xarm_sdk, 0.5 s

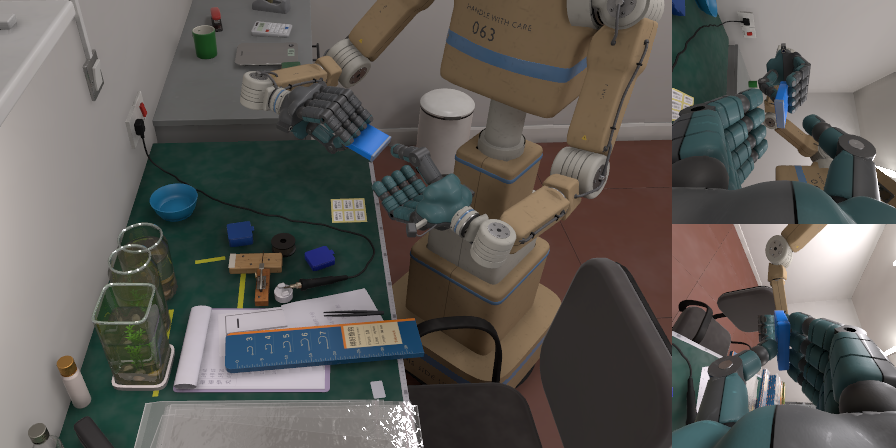R 489 -129 309, -19 97 -12, 10 14 99, 12, tips 0 -21 180, 43 16 183, 14 16 183, -14 16 183, -43 16 183. L 503 14 288, -13 -98 13, 6 12 99, 56, tips 0 42 180, 43 -39 183, 14 -39 183, -14 -39 183, -43 -39 183. Camera 1411 664 1075, -56 -51 -65, -68 74 0
right.set_servo_cartesian([489.4, -129.5, 308.7, 96.7, -7.0, -169.7])
right.set_gripper_position(64)
right.move_thumb(0.0, -21.2, 179.8)
right.move_index(42.7, 16.4, 183.3)
right.move_middle(14.2, 16.4, 183.3)
right.move_ring(-14.2, 16.4, 183.3)
right.move_little(-42.7, 16.3, 183.3)
left.set_servo_cartesian([503.3, 14.0, 288.2, 82.5, 2.7, -7.7])
left.set_gripper_position(302)
left.move_thumb(0.0, 41.9, 180.3)
left.move_index(42.7, -39.4, 183.2)
left.move_middle(14.2, -39.4, 183.2)
left.move_ring(-14.2, -39.4, 183.2)
left.move_little(-42.7, -39.4, 183.2)

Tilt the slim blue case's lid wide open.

right.set_servo_cartesian([490.2, -129.5, 308.2, 96.4, -7.0, -169.6])
right.set_gripper_position(2)
right.move_thumb(0.0, 0.6, 170.5)
right.move_index(42.7, 6.8, 179.6)
right.move_middle(14.2, 8.1, 179.8)
right.move_ring(-14.2, 6.7, 179.5)
right.move_little(-42.7, 6.8, 179.6)
left.set_servo_cartesian([502.5, 14.0, 287.7, 82.2, 2.6, -7.7])
left.set_gripper_position(305)
left.move_thumb(0.0, 42.6, 180.4)
left.move_index(42.7, -38.7, 183.4)
left.move_middle(14.2, -38.7, 183.4)
left.move_ring(-14.2, -38.7, 183.4)
left.move_little(-42.7, -38.7, 183.4)
